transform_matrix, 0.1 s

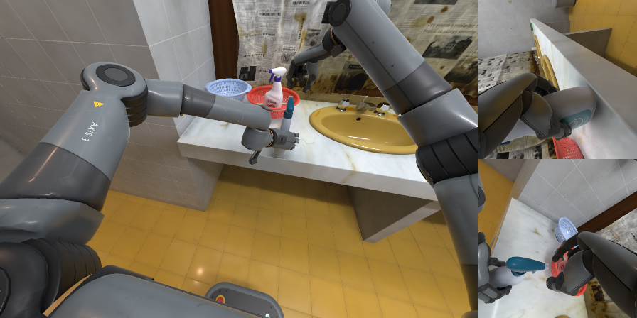R 725 -56 281, 16 -5 -99, 48 88 3, 18, tips 17 22 123, 26 70 125, 6 44 75, -13 40 67. L 682 -43 68, 85 0 -53, 0 100 0, 50, tips 17 -10 124, 26 -77 125, 6 -77 125, -15 -75 121. Camera 129 18 502, 68 16 -72, 23 -97 0
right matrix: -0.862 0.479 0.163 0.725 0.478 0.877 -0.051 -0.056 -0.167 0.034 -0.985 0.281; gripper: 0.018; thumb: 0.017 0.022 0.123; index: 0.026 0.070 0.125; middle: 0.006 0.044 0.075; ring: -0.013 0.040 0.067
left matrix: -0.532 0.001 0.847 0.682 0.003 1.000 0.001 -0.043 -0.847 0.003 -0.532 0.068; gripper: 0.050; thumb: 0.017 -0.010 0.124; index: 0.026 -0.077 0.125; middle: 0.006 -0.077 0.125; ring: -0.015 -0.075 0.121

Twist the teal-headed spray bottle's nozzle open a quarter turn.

right thumb: 0.017 0.023 0.124; index: 0.025 0.071 0.125
left matrix: -0.532 0.036 0.846 0.682 0.021 0.999 -0.029 -0.042 -0.847 0.003 -0.532 0.068; gripper: 0.033; thumb: 0.018 -0.033 0.121; index: 0.025 -0.066 0.123; middle: 0.006 -0.072 0.123; ring: -0.015 -0.071 0.120
